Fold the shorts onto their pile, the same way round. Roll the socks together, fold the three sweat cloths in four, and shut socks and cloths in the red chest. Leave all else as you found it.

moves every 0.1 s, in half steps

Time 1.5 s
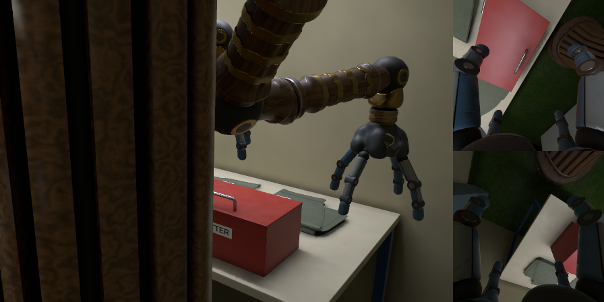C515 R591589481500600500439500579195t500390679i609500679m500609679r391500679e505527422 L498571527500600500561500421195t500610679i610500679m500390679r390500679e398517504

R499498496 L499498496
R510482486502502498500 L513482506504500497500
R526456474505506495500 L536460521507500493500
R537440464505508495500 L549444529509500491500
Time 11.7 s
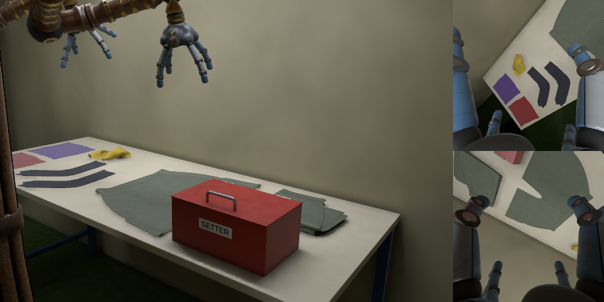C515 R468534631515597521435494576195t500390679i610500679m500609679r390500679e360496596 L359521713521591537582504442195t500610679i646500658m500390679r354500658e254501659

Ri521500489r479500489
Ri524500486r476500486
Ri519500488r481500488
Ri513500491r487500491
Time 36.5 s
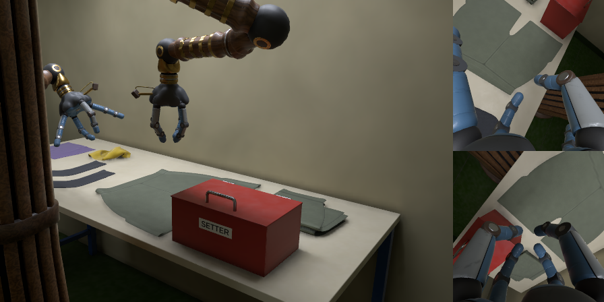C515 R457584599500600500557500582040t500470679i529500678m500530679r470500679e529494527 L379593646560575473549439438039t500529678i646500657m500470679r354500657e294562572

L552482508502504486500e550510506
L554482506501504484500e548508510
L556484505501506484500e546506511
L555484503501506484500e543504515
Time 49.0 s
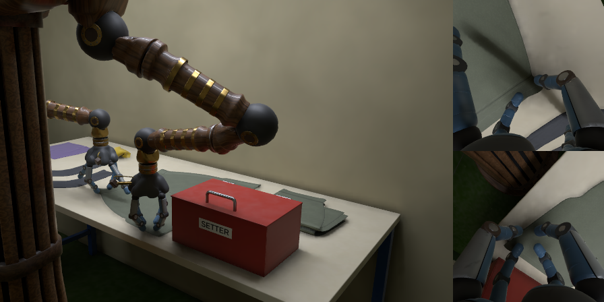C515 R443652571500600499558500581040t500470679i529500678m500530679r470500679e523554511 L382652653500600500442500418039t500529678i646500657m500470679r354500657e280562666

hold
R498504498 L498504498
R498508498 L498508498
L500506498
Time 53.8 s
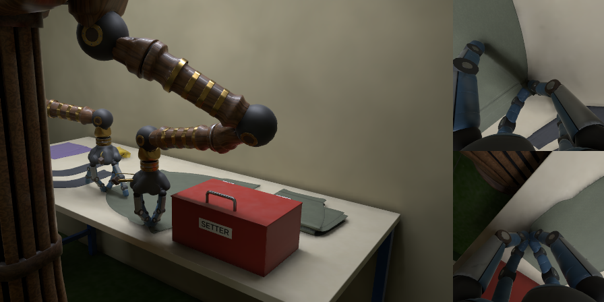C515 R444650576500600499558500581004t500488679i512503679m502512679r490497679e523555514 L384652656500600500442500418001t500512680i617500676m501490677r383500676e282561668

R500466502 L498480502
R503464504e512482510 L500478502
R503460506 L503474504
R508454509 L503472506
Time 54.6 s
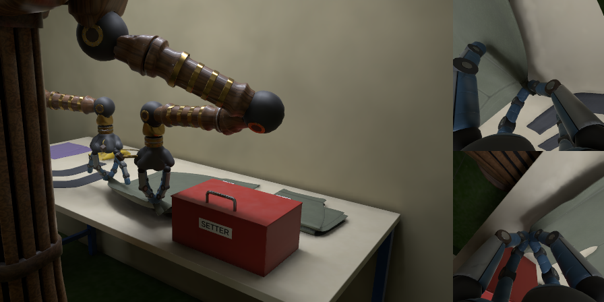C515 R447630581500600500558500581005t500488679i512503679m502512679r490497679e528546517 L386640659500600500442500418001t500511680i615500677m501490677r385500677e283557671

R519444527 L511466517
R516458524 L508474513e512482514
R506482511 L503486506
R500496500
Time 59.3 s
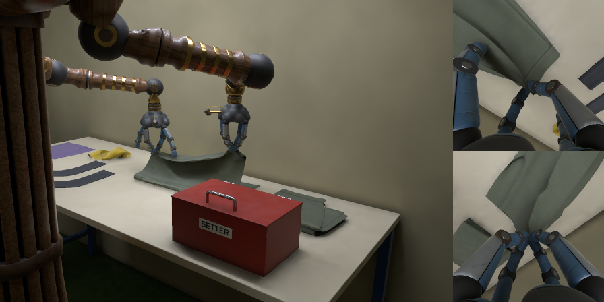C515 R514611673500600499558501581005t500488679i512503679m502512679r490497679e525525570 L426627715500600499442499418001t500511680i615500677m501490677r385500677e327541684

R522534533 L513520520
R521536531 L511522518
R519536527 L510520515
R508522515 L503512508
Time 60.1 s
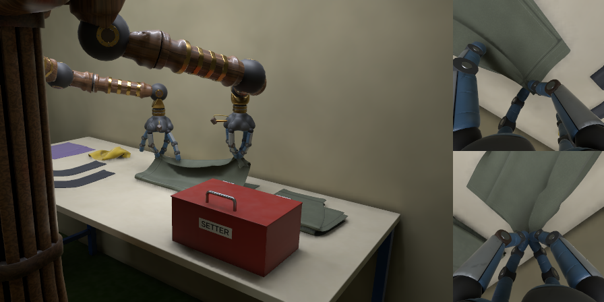C515 R519621681500600499558500581005t500488679i512503679m502512679r490497679e520529578 L429633719500600500442500418001t500511680i615500677m501490677r385500677e333543682

hold
hold
L498496498
hold
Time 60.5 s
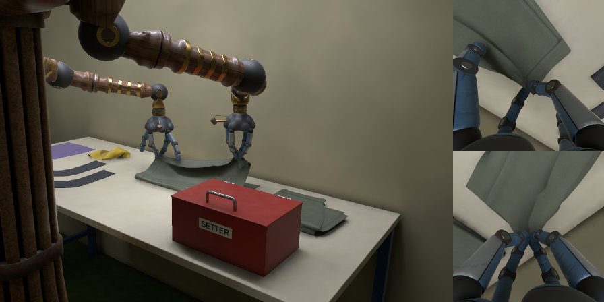C515 R519621681500600499558500581005t500488679i512503679m502512679r490497679e520529578 L429633720500600500442500418001t500511680i615500677m501490677r385500677e333542682

hold
L498498498
hold
hold
R503518506 L498512502496500503500
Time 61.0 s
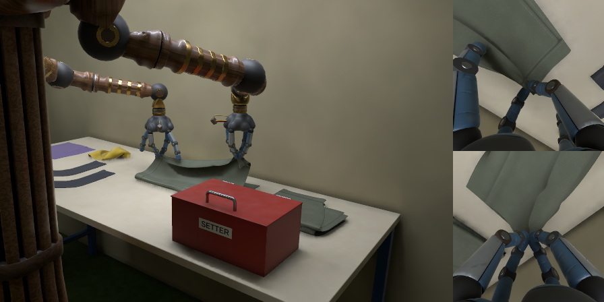C515 R520621681500600500558500581005t500488679i512503679m502512679r490497679e520529578 L429633720500600500442499418001t500511680i615500677m501490677r385500677e333542682

R508538511498500502500 L499524506491500506500
R508548513496500503500 L501530506489500508500
R510546513496500503500 L501528506491500508500
R510544511496500503500e463518546 L499528506493500507500
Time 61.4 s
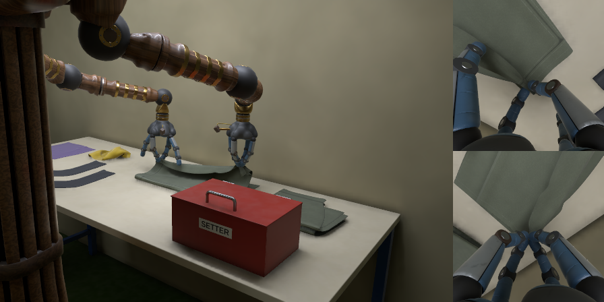C515 R522632684497600496558505581005t500488679i512503679m502512679r490497679e514535584 L430640721494599491443490419001t500512680i615500677m501491677r385500677e342544680

R508542509 L497526507493500505500
R505538507500500498500 L496522503493500505500
R503536504 L496518501495500505500
R502536502 L498518498497500505500
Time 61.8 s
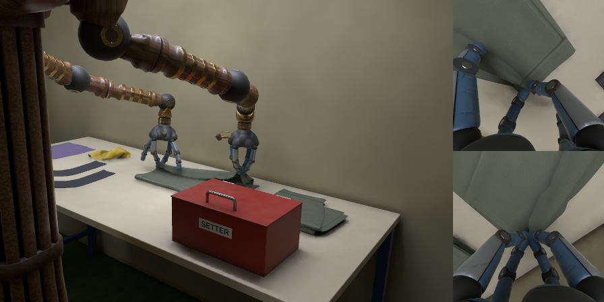C515 R524641686497600495558506581005t500488679i512503679m502512679r490497679e509539590 L430645722490598486443483420001t500512680i615500677m501491677r385500677e351545676

R502536502 L498518498496500503500
R503536504 L496518499496500503500
R500534502 L496516499496500503500
R500518500 L495510497
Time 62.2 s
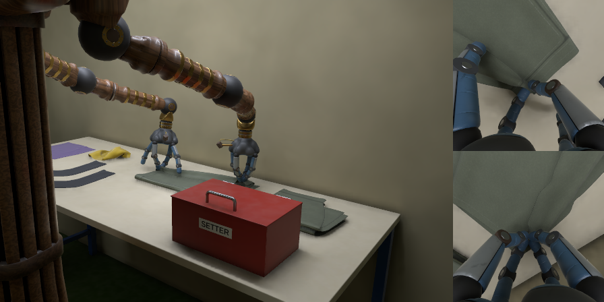C515 R525649687497600495558506581005t500488679i512503679m502512679r490497679e504543593 L430649722488598482444479420001t500512680i615500677m501491677r385500677e359546673

hold
R497496496
hold
R497498496500500500500
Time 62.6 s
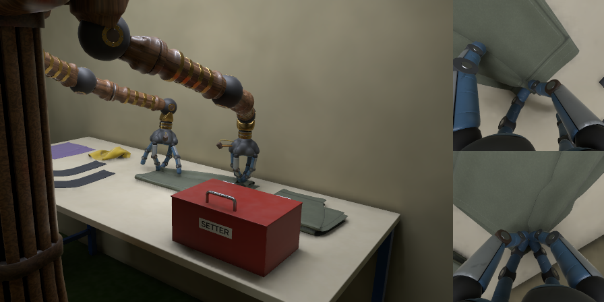C515 R525649687497600496558505581005t500488679i512503679m502512679r490497679e503543593 L430650722488598483444479420001t500512680i615500677m501491677r385500677e359546673

R498498498
Rt500519488i472497481m498473481r528503480 L498498498t500480487i503500499m499523484r497500499
R498496500t500503495i489497491m498490491r509503492 L498496500t500495493i515500493m499507493r485500493
R500494502t500493498i512497500m498512500r488503499 L498494500t500515500i519500490m499487500r479500488
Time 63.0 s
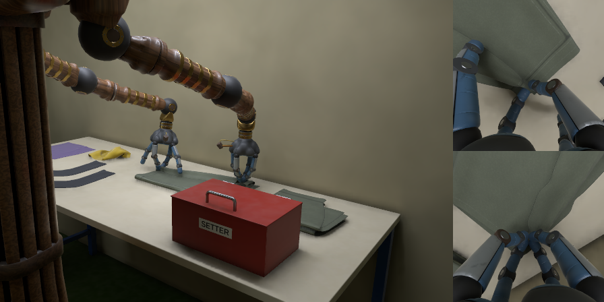C515 R525650688497600496558505581006t500486678i512502678m502512678r489497678e503543594 L430649723488598483444479420003t500513679i623500674m500491676r377500674e360546672

R500494502t500485500i519498501m498519501r478503502 L498496500t500514499i522500486m500479502r478500486
R500496502t500485501i520498501m497520501r478503501 L498496500t500518501i516500489m500476504r484500489
R498496502t500487502i512500501m499512501r486501501 L500496502t500509500i513500490m500485503r488500491
R498494502t500495500i504500500m500504500r496500499 L500496502t500504500m500495501r493500494
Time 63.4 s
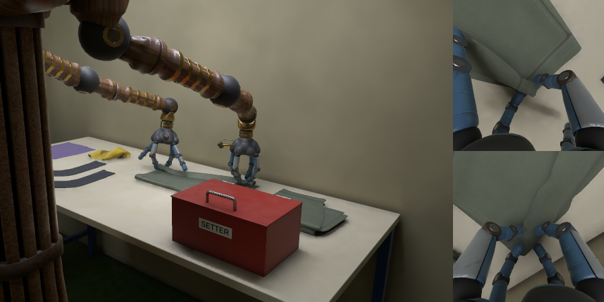C515 R526649689497600495558505581041t500470679i531500679m500531679r469500679e501543596 L431649724488598482444479420042t500531679i644500660m500469679r356500659e363546672

R500494502 L500496500t500499500
R500496502i499500500m500499500r501500500 L498494498t500499500
R500496500 L498494500m500501500r497500497
R498494500
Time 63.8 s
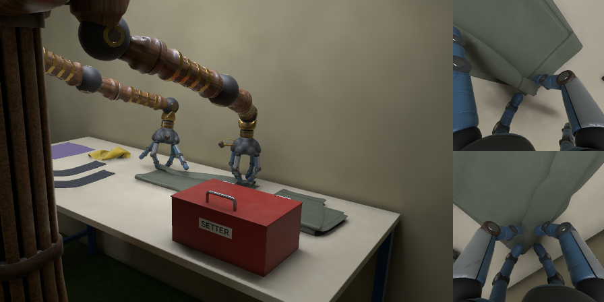C515 R527649689497600495558505581040t500470678i530500679m500530679r470500679e500543597 L432649725488598482444479420040t500530679i646500658m500470679r357500660e365545670

hold
hold
hold
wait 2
R495496495
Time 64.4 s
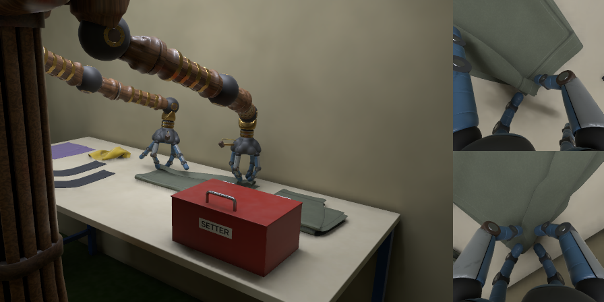C515 R527649690497600496558505581040t500470678i530500679m500530679r470500679e500543597 L432649725488598483444479420040t500530679i646500658m500470679r357500660e366545670

R495494495
hold
hold
hold
R498494502504500497500 L498494502506500497500
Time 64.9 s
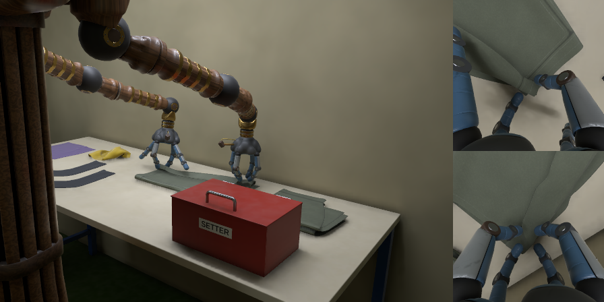C515 R527649689497600496558505581040t500470678i530500679m500530679r470500679e501543597 L432649725488598483444479420040t500530679i646500658m500470679r357500660e366545670

R501490506505500495500 L503490508509500494500
R503488508507500495500 L504488510509500492500
R505488507507500495500e500490502 L506490509509500492500
R505490507507500495500 L506490511511500492500e493494507
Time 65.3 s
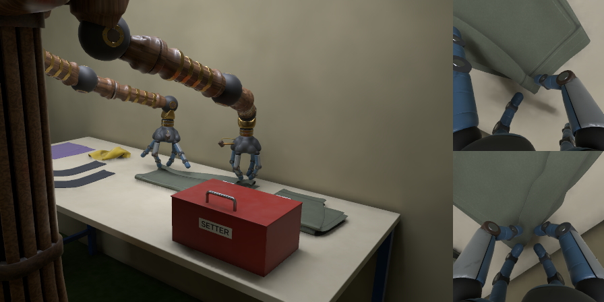C515 R528647692501600500558499581040t500470678i530500679m500530679r470500679e503541595 L433648728492599490443487419040t500530679i646500658m500470679r357500660e360545673

R503486508507500495500 L506488509511500492500e487492510
R498476498 L498472502507500493500
R492460491500500500500 L492458491505500495500
R491450491496500503500 L490452487505500495500
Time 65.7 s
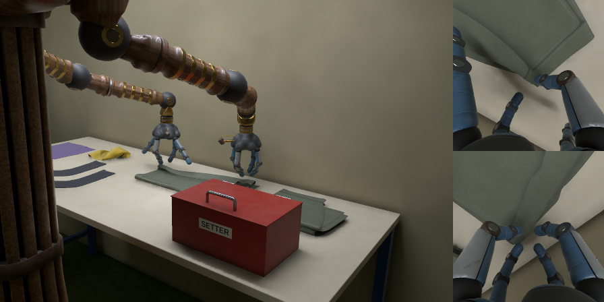C515 R528642692503600503558496581040t500470678i530500679m500530679r470500679e507539591 L434642729497600496442495418040t500530679i646500658m500470679r357500660e350543678

R490450489497500505500 L490454487503500495500
R488452490497500505500 L490454487504500497500
R488452490496500503500 L492452487504500497500
R479444485 L491444483e478476514
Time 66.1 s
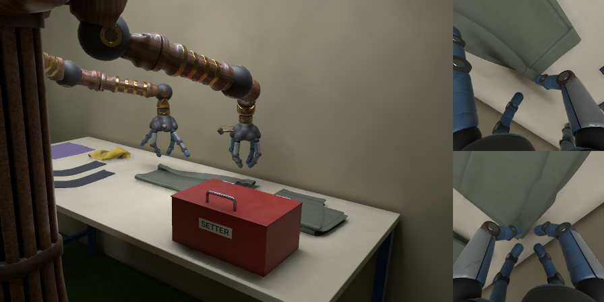C515 R526632690501600501558499581040t500470678i530500679m500530679r470500679e511534589 L433632726499600500442500418040t500530679i646500658m500470679r357500660e340540682

R468434479498500500500e520468487 L491436479e482470515
R466430475e522466484 L492430475e486472512
R464428475e518470485 L490428475e487474510
R464430475e516472487 L492430475e489476508
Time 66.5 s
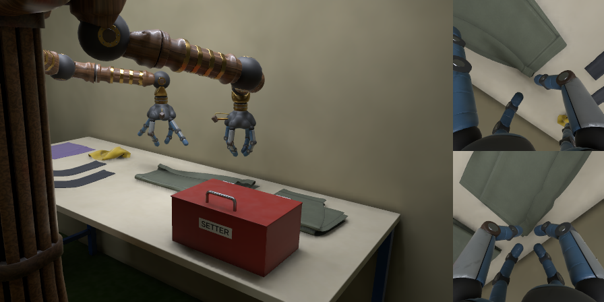C515 R520617686501600500558499581040t500470678i530500679m500530679r470500679e518527582 L431618722500600501442500418040t500530679i646500658m500470679r357500660e333534685

R466436479e513474492 L491436479e493476507
R478462487 L494464485e501486504
R491486495 L497486496
hold
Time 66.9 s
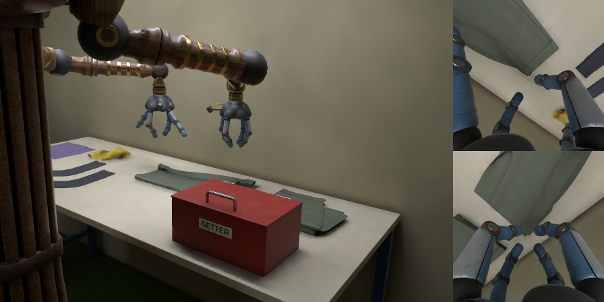C515 R515608683501600500558499581040t500470678i530500679m500530679r470500679e521523579 L430609719500600500442500418040t500530679i646500658m500470679r357500660e331530687

hold
hold
hold
L495498495
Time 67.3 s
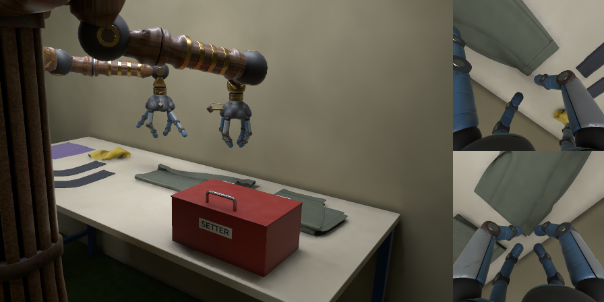C515 R515609683501600500558500581040t500470678i530500679m500530679r470500679e521523579 L431609719500600500442499418040t500530679i646500658m500470679r357500660e331530687

hold
hold
L498498498
hold
hold
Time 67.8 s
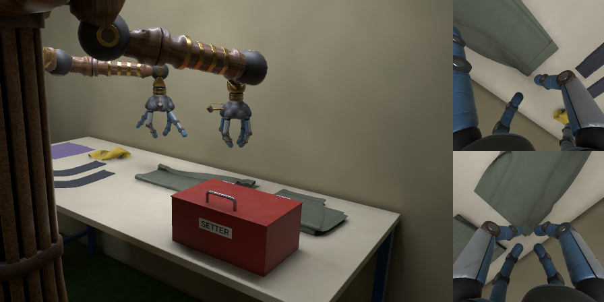C515 R515609683501600500558500581040t500470678i530500679m500530679r470500679e521523579 L430609718500600500442499418040t500530679i646500658m500470679r357500660e331530687

R489522482 L492520485
R478546465 L487546470
R475556457 L486556466
R477552457e502530477 L486554466e492530491
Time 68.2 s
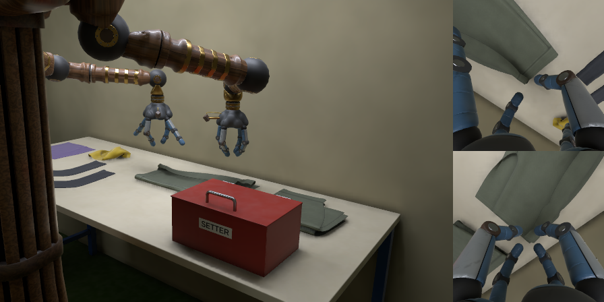C515 R511619676501600500558500581040t500470678i530500679m500530679r470500679e522528574 L428619713500600500442499418040t500530679i646500658m500470679r357500660e328536685

R475554459e501528480 L484554466e492528491
R475554459e499532480 L484556464e492534489
R473556460e499534480 L486556466e494536487
R475554459 L486554466e494534487
